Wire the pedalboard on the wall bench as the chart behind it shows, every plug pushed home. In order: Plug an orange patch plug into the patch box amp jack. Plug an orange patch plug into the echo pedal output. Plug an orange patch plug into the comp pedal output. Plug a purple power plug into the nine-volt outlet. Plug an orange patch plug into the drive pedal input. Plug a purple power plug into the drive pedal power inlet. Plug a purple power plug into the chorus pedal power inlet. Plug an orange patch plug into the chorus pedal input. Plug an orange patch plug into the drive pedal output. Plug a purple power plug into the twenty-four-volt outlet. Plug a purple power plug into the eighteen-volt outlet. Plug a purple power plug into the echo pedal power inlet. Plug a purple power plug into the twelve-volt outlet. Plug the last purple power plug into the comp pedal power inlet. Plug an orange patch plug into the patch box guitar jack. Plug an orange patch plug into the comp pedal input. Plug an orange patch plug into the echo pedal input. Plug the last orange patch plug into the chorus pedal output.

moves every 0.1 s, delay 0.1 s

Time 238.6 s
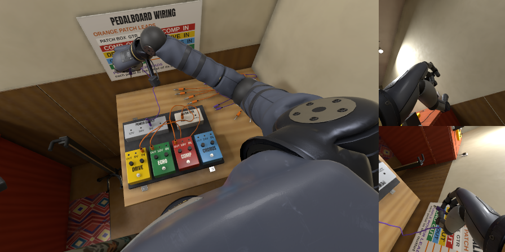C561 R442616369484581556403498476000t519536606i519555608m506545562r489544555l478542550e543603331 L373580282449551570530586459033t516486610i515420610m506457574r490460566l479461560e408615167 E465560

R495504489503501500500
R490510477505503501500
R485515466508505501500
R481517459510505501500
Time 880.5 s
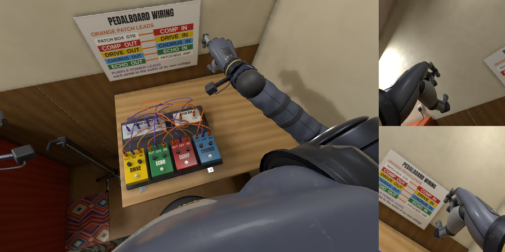C561 R513597369467566568471425559034t515513610i515580610m506543574r490540566l478539559e600613282 L385579304463550578522587455034t515487610i515420610m507457574r490460566l479461560e379588180 E475561

R501462492512501505500
R501468493510500504500
R501478495507500503500
R500489498504500502500
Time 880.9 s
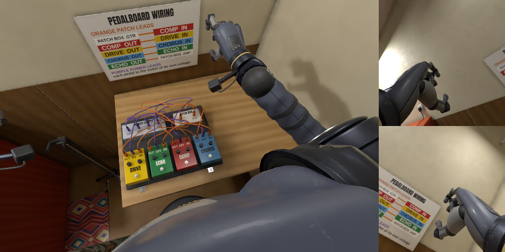C561 R513582366463553576477415548034t515513610i515580610m506543574r490540566l478539559e599614281 L385579304462550578522586455034t515487610i515420610m507457574r490460566l479461560e378588180 E475561

R500496499
R500500500
hold
hold
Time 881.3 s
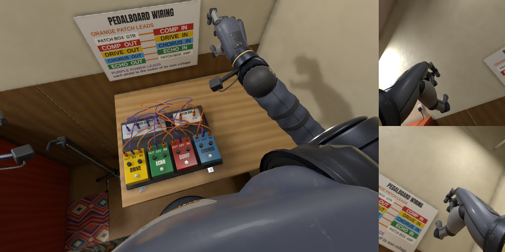C561 R513579366462550578478413545034t515513610i515580610m506543574r490540566l478539559e598615281 L385579304462550578522587455034t515487610i515420610m507457574r490460566l479461560e378588180 E475561

hold
hold
hold
hold
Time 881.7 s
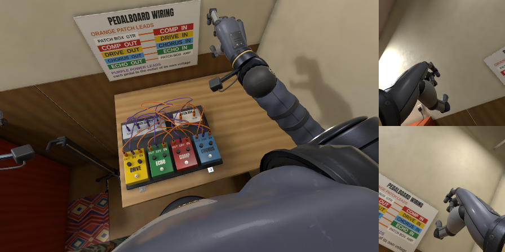C561 R513579366462550578478413545034t515513610i515580610m506543574r490540566l478539559e598615281 L385579304463550578522586455034t515487610i515420610m507457574r490460566l479461560e378588180 E475561

hold
hold
hold
hold
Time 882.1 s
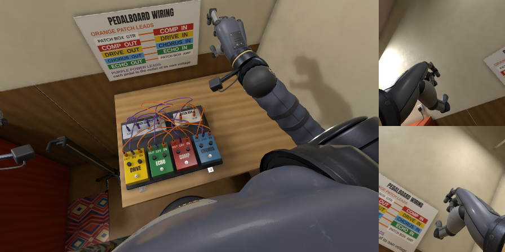C561 R513579366462550578478413545034t515513610i515580610m506543574r490540566l478539559e598615281 L385579304463550578522586455034t515487610i515420610m507457574r490460566l479461560e378588180 E475561

done
